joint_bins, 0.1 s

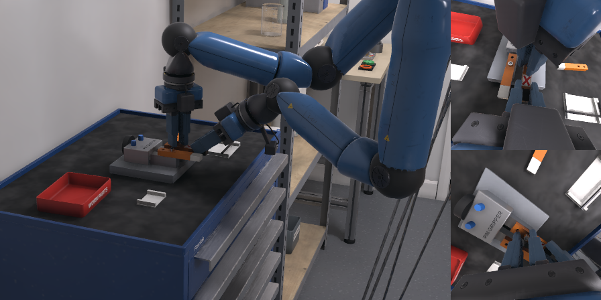R joints -26 36 72 0 -108 -110, 576 32 71, 0 1 -100, -69 -73 0, 16. L joints -34 -4 112 -29 -64 36, 524 32 64, 79 -1 -62, -1 -100 0, 17. Torso joints 802. Base. Camera 19 1482 639, 28 -89 -35, -95 -31 4

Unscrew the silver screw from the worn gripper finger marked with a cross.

128 128 129 128 128 172 43 128 128 128 128 128 128 1 128 128 128 128
